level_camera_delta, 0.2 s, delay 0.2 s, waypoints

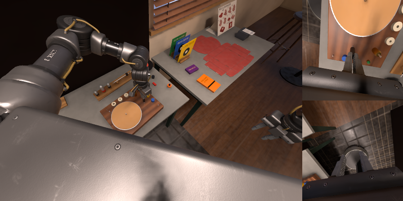R 490 499 115, -1 100 0, 50 0 -86, 39. L -50 601 367, 0 100 -1, -66 1 75, 5. Base. Camera 751, 0 87 49, 100 0 0

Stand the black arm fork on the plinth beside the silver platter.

R500500500500501500500 L500512500500498500495 B500500499
